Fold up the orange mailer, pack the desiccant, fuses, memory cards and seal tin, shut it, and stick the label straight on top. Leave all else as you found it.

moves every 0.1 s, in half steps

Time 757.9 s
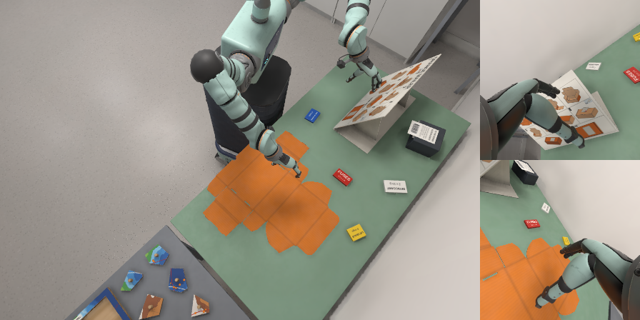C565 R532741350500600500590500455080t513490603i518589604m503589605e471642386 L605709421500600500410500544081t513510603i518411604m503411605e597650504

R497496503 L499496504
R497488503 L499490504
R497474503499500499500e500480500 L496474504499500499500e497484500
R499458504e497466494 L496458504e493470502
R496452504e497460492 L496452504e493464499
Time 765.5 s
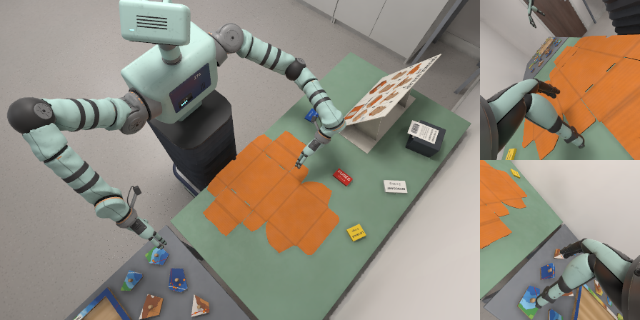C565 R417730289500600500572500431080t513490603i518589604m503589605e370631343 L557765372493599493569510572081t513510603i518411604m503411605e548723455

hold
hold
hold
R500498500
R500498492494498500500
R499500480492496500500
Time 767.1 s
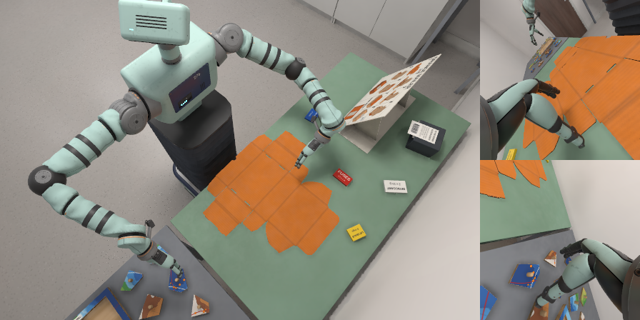C565 R426750264485596475590502457080t513490603i518589604m503589605e354682319 L557765372493600493569510572081t513510603i518411604m503411605e548722455

R603570526515452516500e574634457
R623562546522446512500e593624466
R634546567527440503500e609606475
R639530585528436496500e618586485
R637514596528434490500e621568494
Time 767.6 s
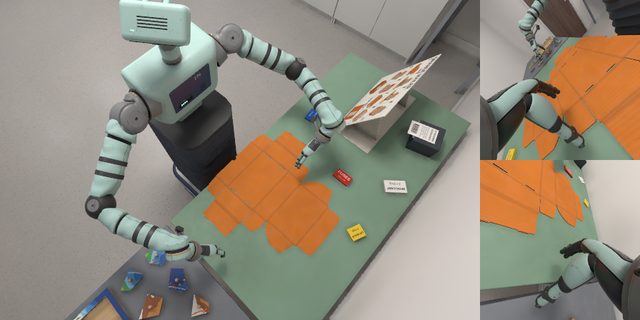C565 R462768278488599488598514515080t513490603i518589604m503590605e380713310 L557765372493600493569510572081t513510603i518411604m503411605e548722456

R627500601526434486500e619552502
R611490598520438483500
R591484587516446482500
R569484573512458484500
R548486554509470487500
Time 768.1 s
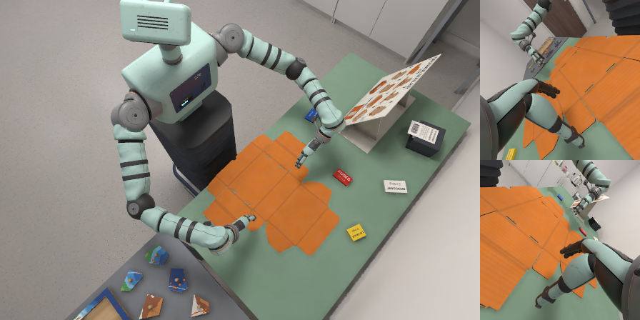C565 R491767303504600504575494565080t513490603i518589604m503590605e407722312 L557765372493599493569510572081t513510603i518411604m503411605e548722456

R527490535507482493500
R511492515503492497500
hold
hold
hold
hold
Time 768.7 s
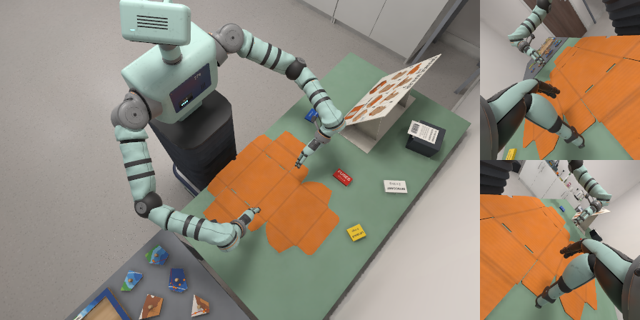C565 R495765308507599508569489572080t513490603i518589604m503590605e411723313 L557765372493599493569510572081t513510603i518411604m503411605e548722456

R497496503
R494494503
hold
hold
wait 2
Li499500500m500511500
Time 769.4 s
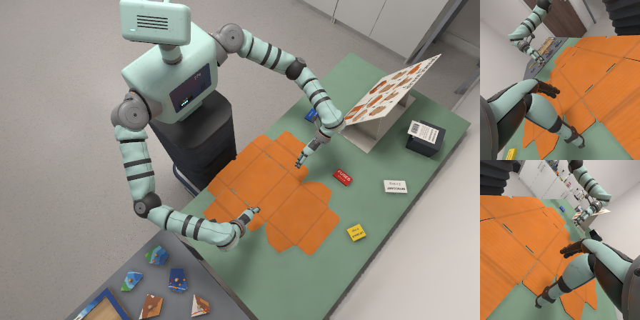C565 R495765308507599508569489572080t513490603i518589604m503590605e410723313 L557765372493599493569510572081t513510603i518411604m503411605e548722456

Li497500500m500533492
Li496500500m501548473
Li496500500m502541461
Lm502522465
hold
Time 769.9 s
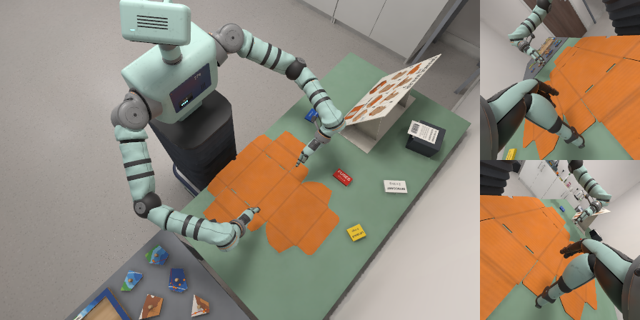C565 R495765308507599508569489572080t513490603i518589604m503590605e410723313 L557765372493599493569510572060t513510603i513412604m505463567e548722456

Lm500501493
Lm500500498
hold
Ri499500500m500489500
Ri497500500m500467492
Ri496500500m501452473
Ri496500500m502459461
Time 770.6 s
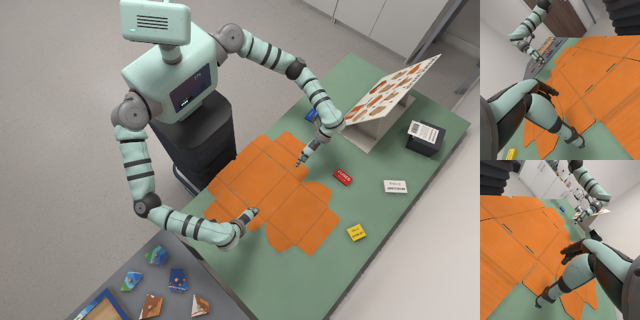C565 R495765308507599508569489572071t513490603i515589604m503558598e410723313 L557765372493599493569510572060t513511603i513412604m505463563e548722456

Rm502478465
hold
Rm500499493
Rm500500498
R499508501t500504501i500495501 L499508501t500496501i500505501
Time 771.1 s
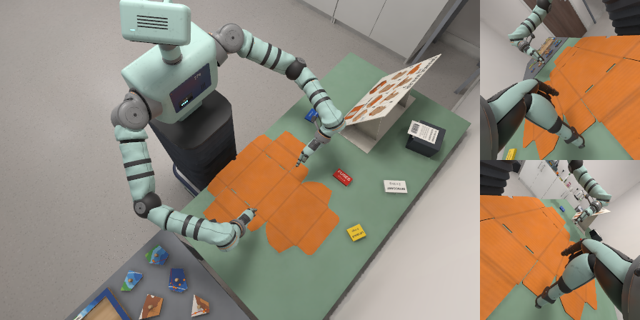C565 R495765308507599508569489572060t513489603i513588604m505537563e410723313 L557765372493599493569510572060t513511603i513412604m505463563e548722456

R499534501499500499500t500508500i500490497 L499534501497500500500t500492501i500510497
R499552501t500511496i500488492 L499550501t500489496i500512492
R500548503t500513490i500491489 L499548501t500487490i500509489
R499540501t500513487i500491488 L499542501t500488487i500509488
R499536501t500511490i500490493 L499536501t500490489i500510493
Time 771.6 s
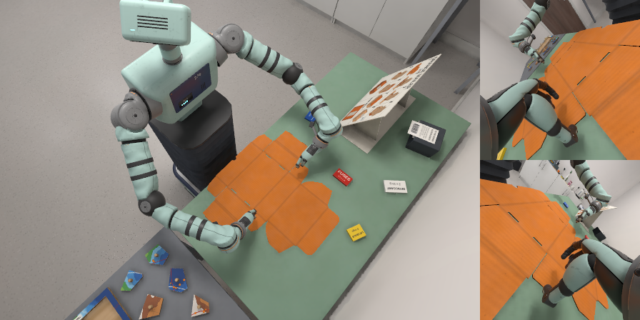C565 R495777308507599508569489572036t513506596i513572595m505537563e412728316 L557777372492599492569511571036t513494597i513428595m505463563e545728454

R499530501t501511494i501489496 L496528502t501489494i501511496
Rt500502500i500500499 L497514503t500497500i500500499
R497500503t500508498i501493498m500500498 Lt500492498i501507498m500500498
Rt500503500i500498500m500500499 Lt500498499i500502500m500500499
Rt500504498i501495499 Lt500496499
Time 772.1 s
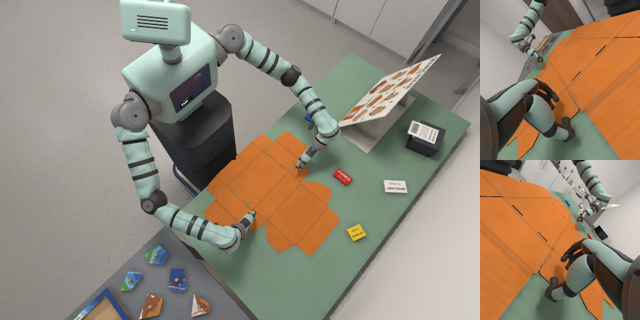C565 R495782308507599507569490572021t513515591i514562591m505537562e413730318 L557781372492599492569511571022t513485591i514438591m505463562e544730453

Rt500498500i500500501m500500501 Lt500500499i500501500m500500501
Rt500499500i500499500 Lt500495499i501507498m500500499
Rt501505499i501493498m500500499 Lt500499500i500499500m500500501
Rt501502500i500501500m500500501 Li500498501
Rt500501500m500500501
Rm500500501
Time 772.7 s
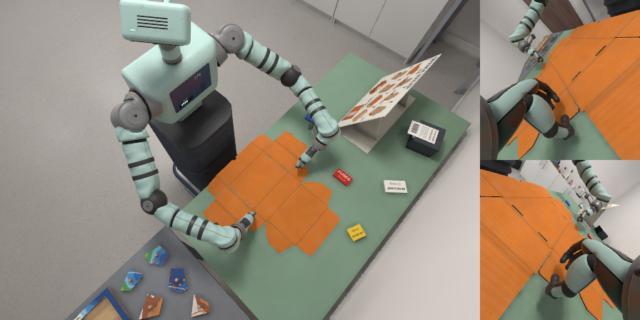C565 R495781308508599507569490572016t514519590i514559591m505537563e413730318 L557781372492599492569511571018t513482590i514439592m505463563e544730453

hold
hold
R500504500 L499504499
R500512500 L499512499
R497516500 L499516499
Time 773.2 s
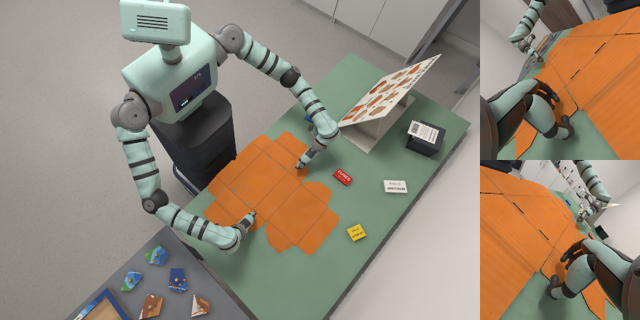C565 R495784308508599507569489572018t514518590i514561591m505537563e414730318 L557784371492599492569511571019t513482590i514439592m505463563e543730452

R497514500 L499516499
R499514499 L499514499
R499514499 L499512499
L497506500
hold
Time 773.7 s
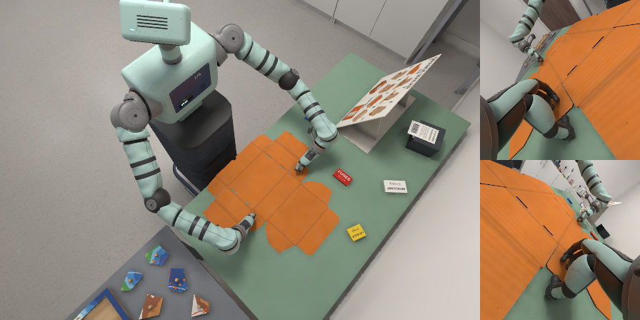C565 R495787307508599507569489572018t513518590i514561591m505537563e415732319 L557787371492599492569511571018t513482590i514439592m505463563e542731450

R499500501 L499500501
hold
L497500500t501500501
R503498506t501499501 L494498495i499500500
R508498510 L490498491t501501501
R508498510 L490498493
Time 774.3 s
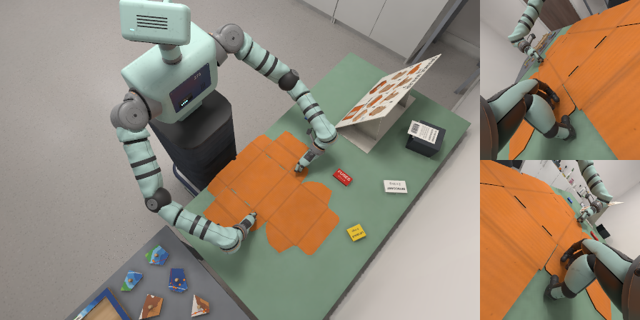C565 R496787308507599507569490572019t514518590i514561591m505537563e416732320 L556787370493599492569511571019t514483591i514439592m505463563e541732449

R505498510 L491498495
R505498510 L491498495t500499500
R505496510t500501500 L491496495
R503490508 L493490496t500497499
R503484508t499503498 L491484498t500496498
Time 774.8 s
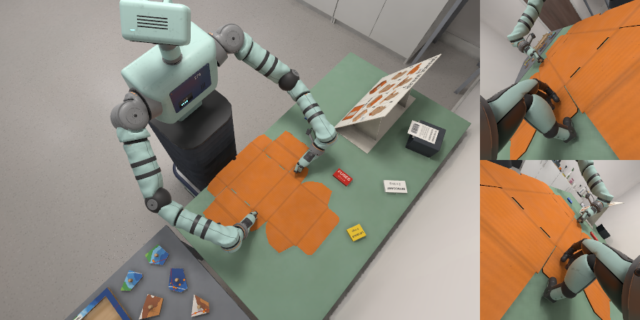C565 R497786309507600507569490572022t515514592i514561591m505537563e416732319 L555786369493599492569511572023t514486592i514439592m505463563e542731449

R502474507506500497500t499505498 L491474498497500503500t500495498
R503466508510500492500t499506497 L491468498492500506500t500493497
R508462512511500488500t499507497 L488462492488502511500t499493497
R512460516512500487500 L484460488485502514500t499492497
R518462522516500485500t499508497 L479460481484500515500
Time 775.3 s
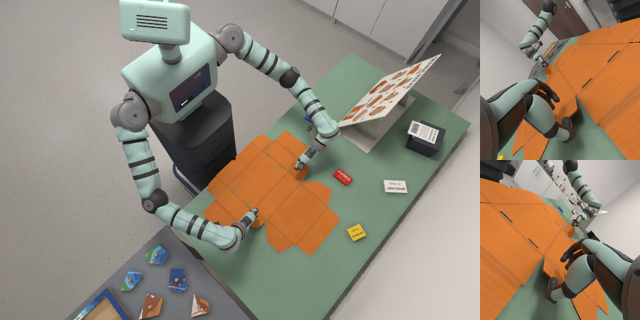C565 R498776311516598515568478570022t513514590i514561591m505537563e414731318 L553776367485597483568522570022t514485590i514439592m505463563e543731451

R523466526518500484500t500509497 L476466476485500516500t500491497
R530472532518500484500 L470472470485500516500
R534480536515500486500t501507498 L466480464485500516500t500493499
R539490540510498492500 L461490460491502510500
R543498545t501501501 L458498457t500499502
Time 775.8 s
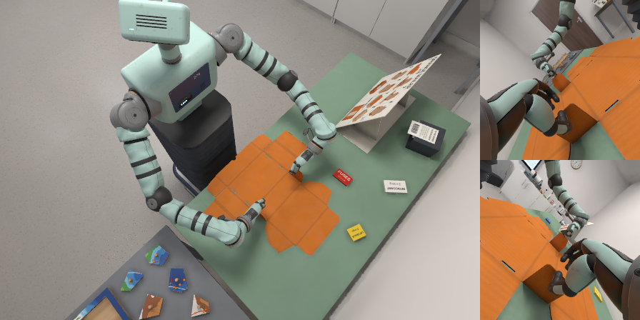C565 R506770319526593526565464567012t513524586i514561591m505537563e417732320 L546770359475593474565537567011t514475586i514439592m505463563e541732448

R542508543t501497502 L457508458t500503503
R538514542t501496503 L457514461t500504503
R530524541496500502500t501496503 L462522468503500494500t500505502
R524532533490500508500t500496503 L469532475508500491500t500505502
R517536520489502509500t500496502 L481538483509500490500
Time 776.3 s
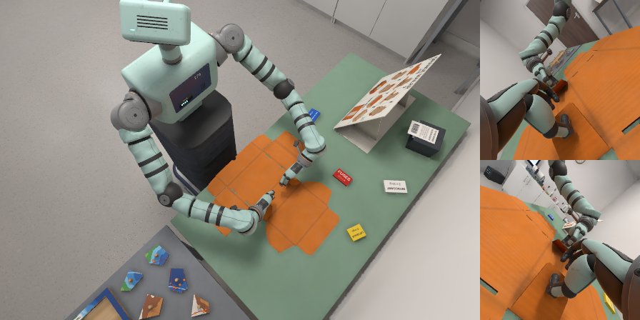C565 R517777329522595523566468568017t514519590i514561591m505537563e425735325 L535777349478595477566532568017t513481590i514439592m505463563e536735440

R509536514490502508500t500497502 L490536491509498490500t501503501
R502532507492500506500t500497501 L494530497507498493500
R497524500493500507500 L499522501505500494500
R497510500496500504500t499499500 L497512503t500502500
Lt500501500
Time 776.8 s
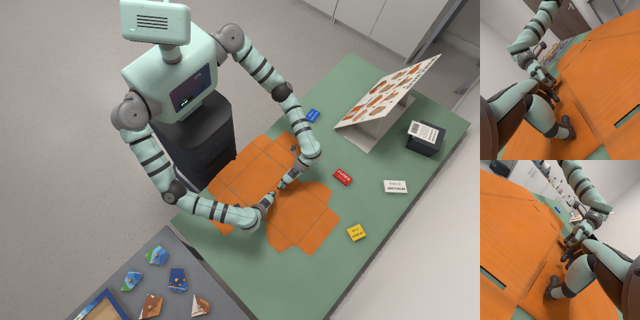C565 R517784330517597517568476570019t514517591i514561591m505537563e428735328 L535784348483597482568525569019t514483590i514439592m505463563e534735437

L499500501
hold
R499496501 L499496501
R500482503499500501500 L499480501501500499500
R500462503 L497462500503500497500
R497450503496500502500e495476479 L497450503503500497500
